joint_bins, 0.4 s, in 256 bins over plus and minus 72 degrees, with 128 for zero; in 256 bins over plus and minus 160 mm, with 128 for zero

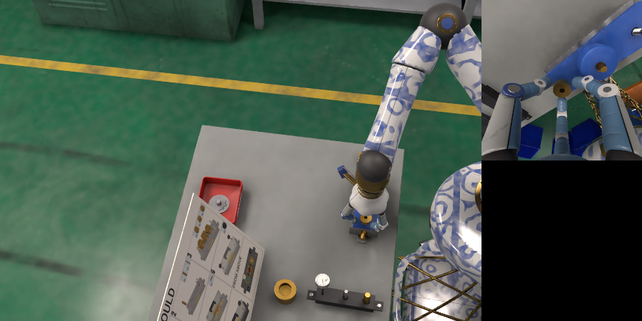R joints 50 60 71 134 -78 56 -126, 379 49 78, -1 0 -100, -93 -36 1, 37, tips 0 -26 147, 23 14 147, -22 13 147. Torso joints 582. Base. Camera 417 793 1558, 17 -50 -85, -98 -19 -9

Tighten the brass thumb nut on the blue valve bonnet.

130 131 131 129 126 132 79 77 128 128 128 128 128 128 128 128 128 127 128 128 128
